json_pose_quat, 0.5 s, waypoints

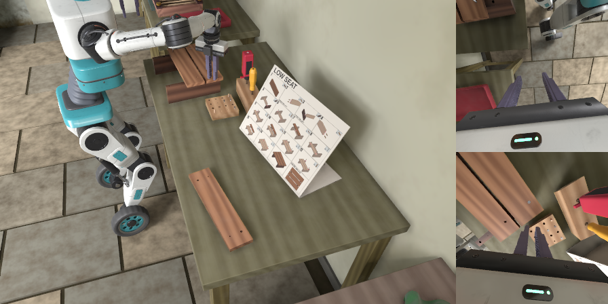R 477 -233 132, 0 1 -100, 63 -77 -1, 16. L 295 341 218, 0 0 -100, -100 9 0, 56. Base. Camera -66 -1475 998, 32 64 -70, 90 -44 0
{"right": {"position": [0.477, -0.233, 0.132], "rotation": [0.005, -0.942, -0.337, 0.001], "gripper": 0.016}, "left": {"position": [0.295, 0.341, 0.218], "rotation": [0.002, 0.675, -0.737, 0.000], "gripper": 0.056}, "base": [0.000, 0.000, 0.000]}

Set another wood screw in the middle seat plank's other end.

{"right": {"position": [0.493, -0.304, 0.075], "rotation": [0.002, -0.953, -0.303, 0.001]}, "left": {"position": [0.296, 0.341, 0.217], "rotation": [0.002, 0.676, -0.737, -0.001]}}
